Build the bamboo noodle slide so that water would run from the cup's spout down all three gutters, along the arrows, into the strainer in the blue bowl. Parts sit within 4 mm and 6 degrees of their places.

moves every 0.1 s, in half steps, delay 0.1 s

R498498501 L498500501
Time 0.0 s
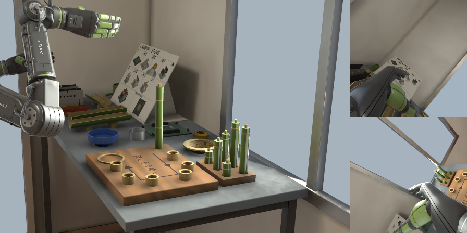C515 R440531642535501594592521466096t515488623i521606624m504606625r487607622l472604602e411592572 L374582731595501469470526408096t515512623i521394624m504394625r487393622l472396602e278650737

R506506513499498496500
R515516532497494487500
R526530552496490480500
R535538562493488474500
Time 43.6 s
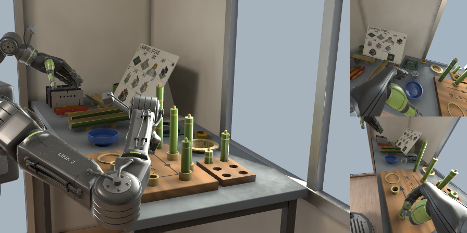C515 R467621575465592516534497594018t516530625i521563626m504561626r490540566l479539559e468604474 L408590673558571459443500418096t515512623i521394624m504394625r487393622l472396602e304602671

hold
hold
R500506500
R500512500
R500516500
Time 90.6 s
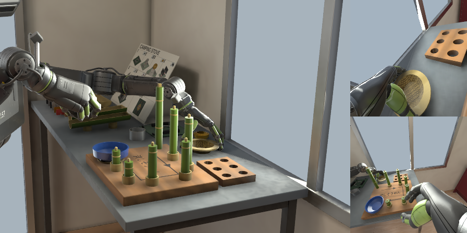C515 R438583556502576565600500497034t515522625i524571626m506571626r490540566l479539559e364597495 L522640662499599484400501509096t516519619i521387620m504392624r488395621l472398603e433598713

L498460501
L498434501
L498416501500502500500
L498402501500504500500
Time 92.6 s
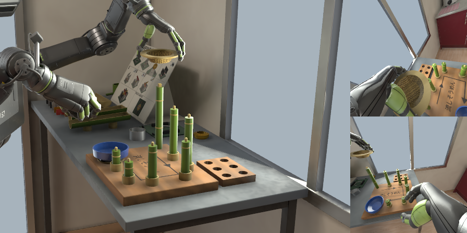C515 R438583556502576565600500497034t515522625i524571626m506571626r490540566l479539559e364597495 L484561639498599485403502524096t516519619i521387621m504392624r488395621l472398603e433559708

L443578470500506500500
L448588474500506500500
L448588474498506501500e502542517
L448588474
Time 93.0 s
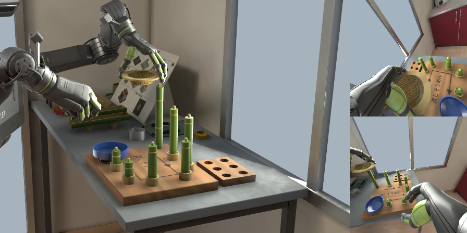C515 R438583556502576565600500497034t515522625i524571626m506571626r490540566l479539559e364597495 L471578632498599485404502528096t516519619i521387621m504392624r488395621l472398603e434568712

L448588474500504500500
L448588474500506500500
L451586474500506500500
L453582477498504501500
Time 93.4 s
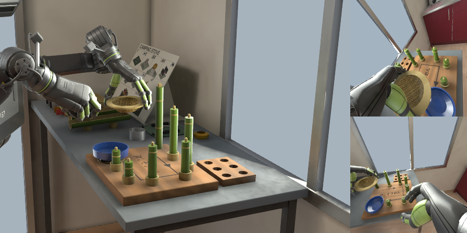C515 R438583556502576565600500497034t515522625i524571626m506571626r490540566l479539559e364597495 L460598626498599485405502531096t516519619i521387621m504392624r488395621l472398603e435577713

L458572478498504501500
L463562482500504500500e503528492
L473548487500504500500
L482534492
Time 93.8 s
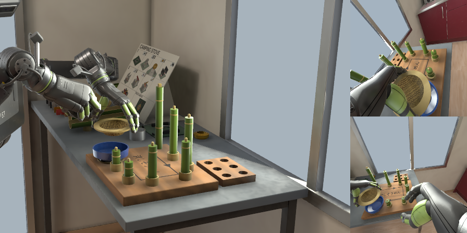C515 R438583556502576565600500497034t515522625i524571626m506571626r490540566l479539559e364597495 L452614621497599485406502534096t516519619i521387621m504392624r488395621l472398603e436585711

L489522496
L494514500
L498506501
L498500501
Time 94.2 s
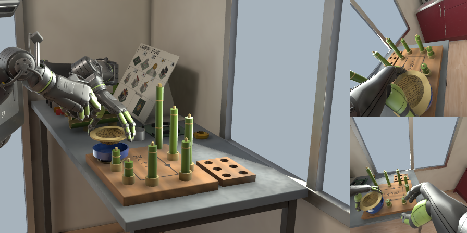C515 R438583556502576565600500497034t515522625i524571626m506571626r490540566l479539559e364597495 L450619620497599485406502534096t516519619i521387621m504392624r488395621l472398603e436589711

hold
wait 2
L500504500497500500500
L500508500496500501500
L500510500496500501500
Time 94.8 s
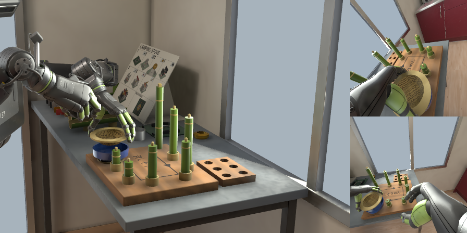C515 R438583556502576565600500497034t515522625i524571626m506571626r490540566l479539559e364597495 L450620619496599484406502534096t516519619i521387621m504392624r488395621l472398603e436589711

L502508499496500501500
L500508497496500501500
L502510499496500501500
L500512500
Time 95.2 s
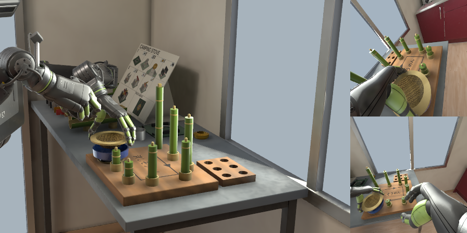C515 R438583556502576565600500497034t515522625i524571626m506571626r490540566l479539559e364597495 L450622618495598481406502534096t516519619i521387621m504392624r488395621l472398603e435592711

L498512501
L497512503
L498510501
L498508501
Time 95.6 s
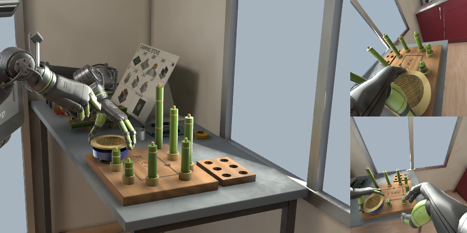C515 R438583556502576565600500497034t515522625i524571626m506571626r490540566l479539559e364597495 L450625618495598480406502534096t516519619i521387621m504392624r488395621l472398603e434594712

L498508501
L498508501
L498506501
L498504501
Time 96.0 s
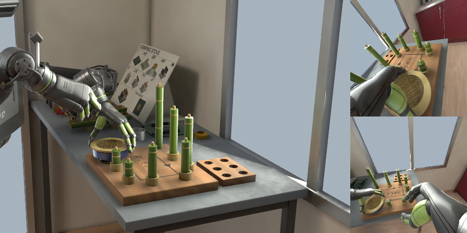C515 R438583556502576565600500497034t515522625i524571626m506571626r490540566l479539559e364597495 L450627618495598480406502534096t516519619i521387621m504392624r488395621l472398603e434595712

L498502501
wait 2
Lt500498501i500504502
Lt500499500i500501500l500499500
Lt500501499i500499499m500499499r500499500
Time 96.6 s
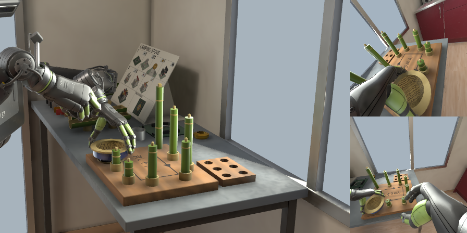C515 R438583556502576565600500497034t515522625i524571626m506571626r490540566l479539559e364597495 L450628618495598480406502534096t516519619i521387621m504392624r488395621l472398603e434596712

Lt504504499i500497498m500496498r500496499l500498499
Lt502506498i500495497m500494497r500494498l500496497
Lt500510495i500491493m500487492r500483490l500485488
Lt497506496i500493495
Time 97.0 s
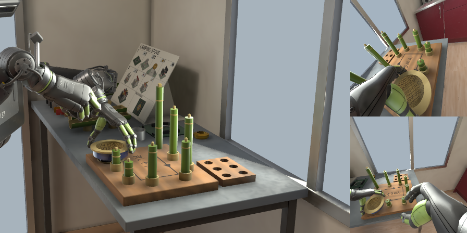C515 R438583556502576565600500497034t515522625i524571626m506571626r490540566l479539559e364597495 L450628618495598480406502534096t518524617i522383618m504387621r488390620l472395602e434596712

Lt496503498l499489491
Lt498500499i500499499m500497498l499494495
Lt500500499
Ll499497497
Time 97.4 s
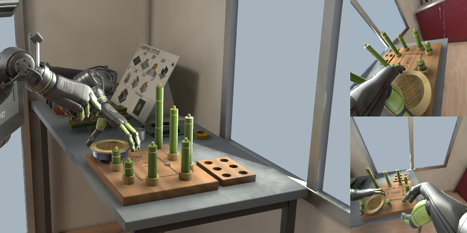C515 R438583556502576565600500497034t515522625i524571626m506571626r490540566l479539559e364597495 L450628618495598480406502534096t514529614i522377613m504378615r488376611l472383592e434596712

hold
L500496503
L498480504
L498458510
